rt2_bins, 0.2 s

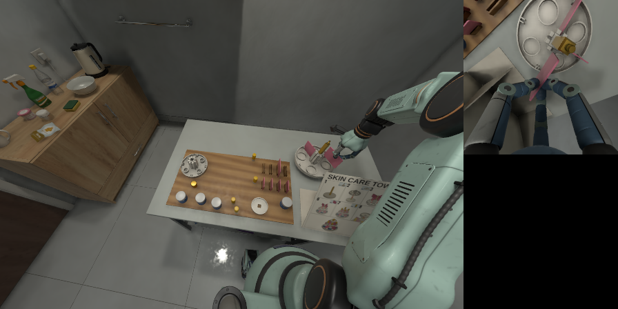R 497 -211 965, -2 3 -100, 44 -90 -3, 1, tips 0 -10 146, 6 5 146, -6 4 146. Base. Camera 39 220 1559, 55 8 -83, 14 -99 0

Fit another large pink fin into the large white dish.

0 129 129 127 130 125 130 255 128 128 128 128 128 128 128 128 128 128 128 128
